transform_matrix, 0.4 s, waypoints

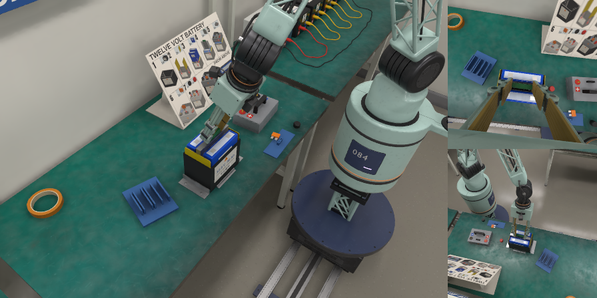R 539 -393 192, -1 -36 -93, -100 0 1, 59. Base. Camera 1181 75 932, -58 -38 -72, -58 81 3
matrix: -0.003 -1.000 -0.007 0.539 -0.931 0.005 -0.364 -0.393 0.364 0.005 -0.931 0.192; gripper: 0.059
base: 0.000 0.000 0.000

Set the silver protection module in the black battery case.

matrix: -0.002 -1.000 -0.009 0.541 -0.933 0.005 -0.360 -0.393 0.360 0.007 -0.933 0.171; gripper: 0.050
